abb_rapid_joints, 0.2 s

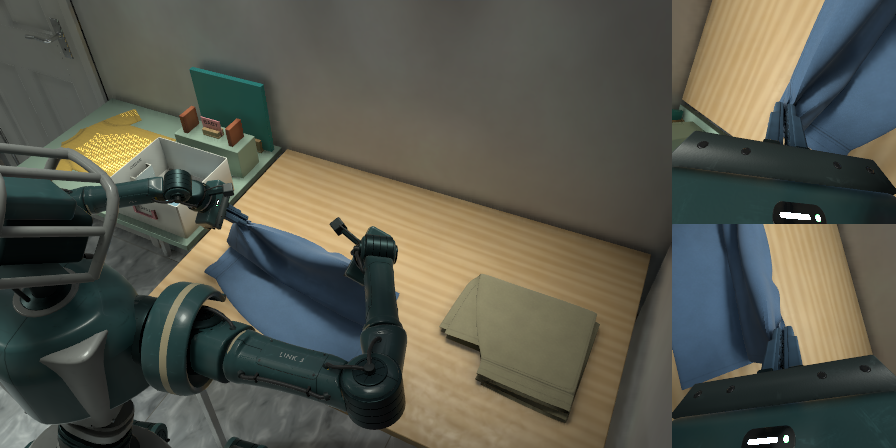R joints 62 106 -67 119 -73 44 -68, 409 -419 997, 58 29 -76, 81 -32 49, 3. L joints 76 15 -82 85 -118 59 -25, 552 -79 924, 40 -45 -80, -89 2 -45, 4. Torso joints 374. Base. Camera -452 -637 1958, 69 21 -69, 24 -97 -6
T_ROB_R: MoveAbsJ [62.4,105.9,-66.7,118.6,-73.1,44.3,-67.8], vmax, fine, tool0;
T_ROB_R: g_MoveTo 3.5;
T_ROB_L: MoveAbsJ [76.4,14.7,-82.4,85.5,-117.8,58.7,-24.5], vmax, fine, tool0;
T_ROB_L: g_MoveTo 4.3;
Set_torso [373.7];
Set_base [0.0,0.0,0.0];

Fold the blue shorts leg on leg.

T_ROB_R: MoveAbsJ [62.0,103.0,-62.5,116.2,-76.2,46.8,-56.1], vmax, fine, tool0;
T_ROB_R: g_MoveTo 0.0;
T_ROB_L: MoveAbsJ [76.5,13.1,-80.9,83.6,-120.4,60.2,-15.3], vmax, fine, tool0;
T_ROB_L: g_MoveTo 0.0;
Set_base [0.0,-0.1,0.0];
